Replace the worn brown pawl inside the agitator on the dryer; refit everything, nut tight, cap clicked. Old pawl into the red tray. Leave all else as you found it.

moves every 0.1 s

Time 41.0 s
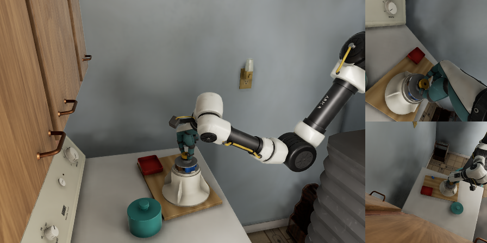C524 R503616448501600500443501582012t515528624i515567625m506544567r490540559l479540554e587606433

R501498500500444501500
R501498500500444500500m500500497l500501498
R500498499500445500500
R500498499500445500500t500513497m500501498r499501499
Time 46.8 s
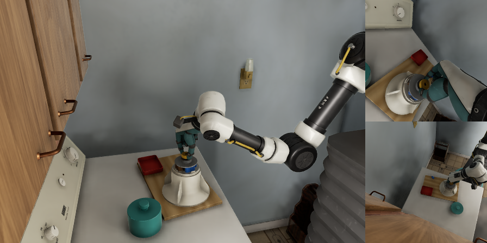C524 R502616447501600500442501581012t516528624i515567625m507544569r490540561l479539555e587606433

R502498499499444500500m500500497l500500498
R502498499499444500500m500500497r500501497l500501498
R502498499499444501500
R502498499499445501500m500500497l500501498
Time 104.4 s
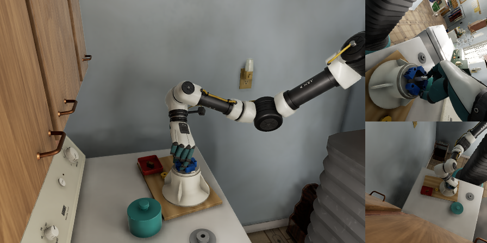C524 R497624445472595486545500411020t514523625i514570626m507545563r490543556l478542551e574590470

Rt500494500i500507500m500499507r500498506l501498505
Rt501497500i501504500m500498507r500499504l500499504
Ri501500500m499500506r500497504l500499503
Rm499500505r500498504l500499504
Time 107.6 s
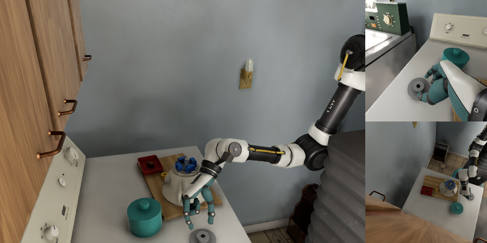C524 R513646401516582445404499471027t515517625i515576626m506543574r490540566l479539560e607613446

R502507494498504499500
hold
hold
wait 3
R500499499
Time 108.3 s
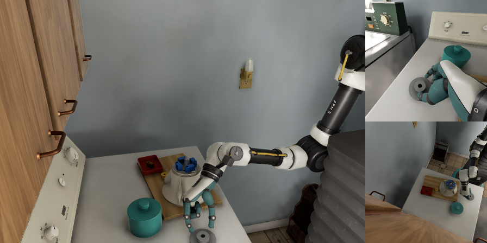C524 R513648400516581444404500473027t515517625i515576626m506543574r490540566l479539560e608614444

hold
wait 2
R501503496
R503508492
R504510490500501500500
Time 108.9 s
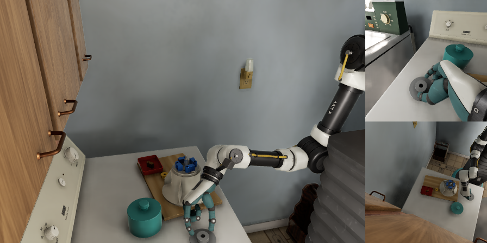C524 R513650398516581444404500473027t515517625i515576626m506543574r490540566l479539560e608614443

R504509492
R502506495
R501504498
hold
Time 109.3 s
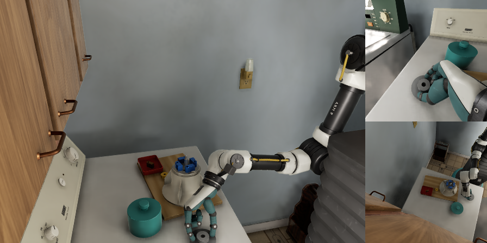C524 R514653396515581443403500474027t516517625i515576626m506543574r490540566l479539560e609614441

hold
hold
Rt499506499i500493499
Rt499506500
hold
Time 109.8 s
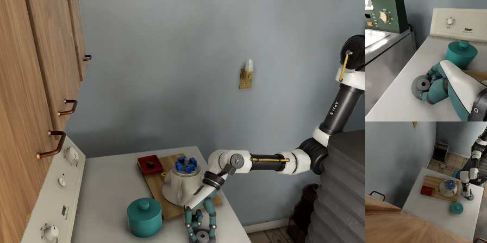C524 R514653397515581443403500474021t516521624i516572625m506543574r490540566l479539560e609614441

Rt499504500i499500500
Rt499504500
Rt499505500
Rt499503499i500496499
Rt499506498i501490498m500500498r500500498l500501498
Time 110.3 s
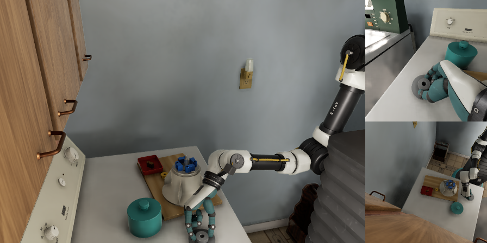C524 R514653397515581443403500474019t516524625i515573625m506543574r490540566l479539560e609614441

Rt500511497i502485497m500500497r500500497l501500497
Rt500512497m500500497l501500497
Rm500500497r500500497l501500497
Rm500500497r500500497
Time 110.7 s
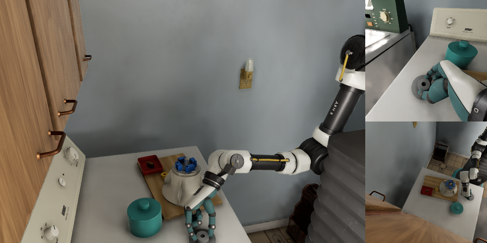C524 R514653397515581443403500474018t516524624i516570625m506543571r490540563l479539556e609614441

Rm500500497l500500498
Rm500500497r500500497l500500498
hold
Rm500500497r500501497l500501498
R500494500
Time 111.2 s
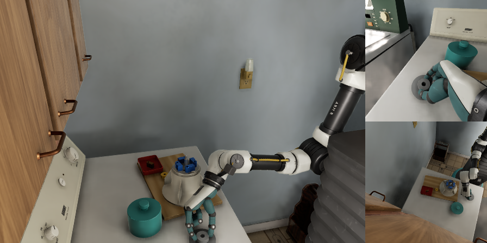C524 R514653397515581443403500474018t516524624i516570625m506543566r490541558l479540553e609614441

R500484501500502501500m500500497
R499471506500505501500t501510498i501490498m500501498r500501498l500501499
R499462514500510500500t501506499i500494499
R498459523500514500500t501504499i500495499m500501500r499502500
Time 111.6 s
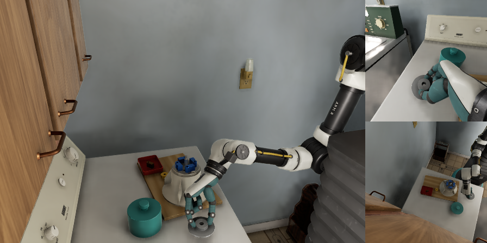C524 R513644399511581443402500481018t516524624i515571625m506544563r490542556l478541552e611615442

R497460528500517500500t500505499i500494499m500500501r499501501l500500501
R496463530500518500500t501507499i501493499
R495466530500519500500t501509498i501491498
R496469529500518500500t501510498i501490498m500501499r500500499l500501499
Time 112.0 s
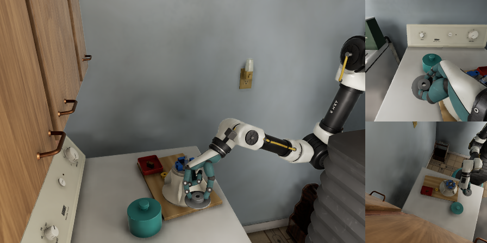C524 R511629411497581442400499505019t516524624i515571625m506544564r490542557l478541552e613614449

R496471529500519500500t501511498i501489498
R496472529500519500500t501512497i502488497
R495473529500519500500t501511498i502489498r500501499
R495474531500519500500t501512497i502488497
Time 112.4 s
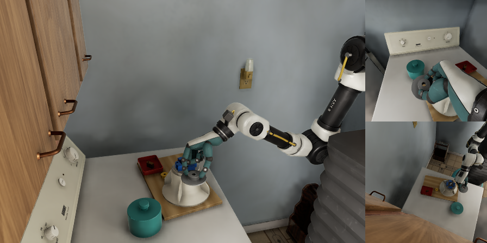C524 R508617425480581445406500533019t516524624i515570625m506545563r490543556l478542551e614614455

R495475533500519500500t501508498i501492498
R494477536500518500500t501507499i501493499
R493479538501517500500t500505499i500495499m500500501r500500501
R493485536501515500500r500499501l501499501
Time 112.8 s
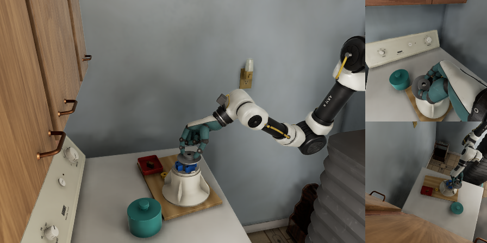C524 R505609440467581451417500555019t516524624i515571625m506545564r490543557l478542551e611610466

R495493530500511500500m500499502r500499502
R497503520500507500500t501505499l501499502
R498511511500505500500
R499511504
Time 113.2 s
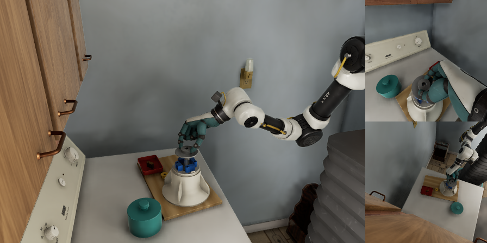C524 R503611448463581454422500563019t516523624i515571625m506544565r490542558l478541553e611607474

hold
R500501499501501500500
hold
hold
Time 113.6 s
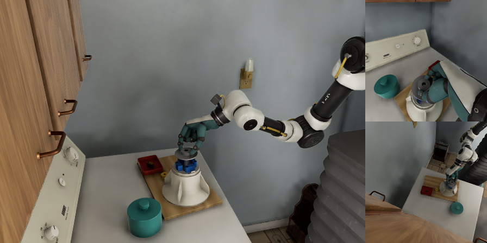C524 R503612448462581455423499564019t516523624i515570625m506544565r490542558l478541553e612608473

hold
R501501498
R500503498
R500504498
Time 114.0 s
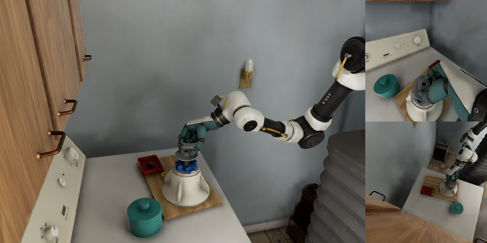C524 R503613448462581455423500564019t516523624i515570625m506544565r490542558l478541553e612608472

R500504499
R500504499
R500504499
R500504499
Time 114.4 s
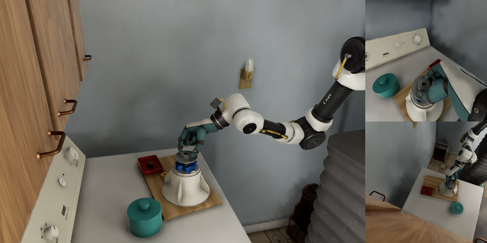C524 R503616448462581455423500564019t516523624i515570625m506544565r490542558l478541553e613609471

R501504499
R501504499
R501504499
R500504499
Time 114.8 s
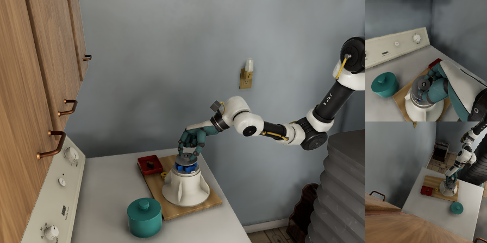C524 R503618448462581455423499564019t516523624i515570625m506544565r490542558l478541553e614609471

R500504499
R500504499
R500504498
hold
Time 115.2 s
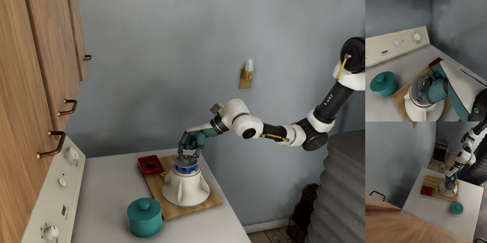C524 R503620448462581455423499564019t516523624i515570625m506544565r490542558l478541553e615609470

hold
Rt499507499i501493499
Rt499505499i501495499
hold
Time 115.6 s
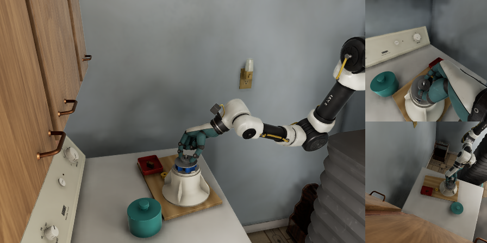C524 R503620448462581455423499564019t516523624i515570625m506544565r490542558l478541553e615609470

Rt500503500i500497500
Rt501500500i499500500
Rt500498500i500502500
Rt500496500i500504500
hold
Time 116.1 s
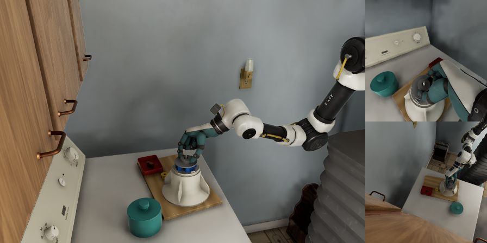C524 R503620448462581455423499564022t516521624i515572625m506544565r490542558l478541553e615609470

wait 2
Rt500498500i500502500
R500499499
R500498499
R500497499t499499500i499502500
hold
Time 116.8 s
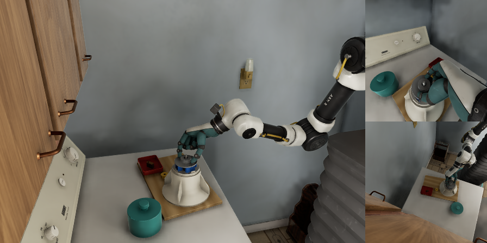C524 R503620448462581455423500564027t516518624i515575625m506544565r490542558l478541553e615609470

Ri499500500m500500502r500500502l500500501
Ri501500500m500499505r500498503
Rm500500506r500498504l500500502
R501496499499499500500m500500506r500498504
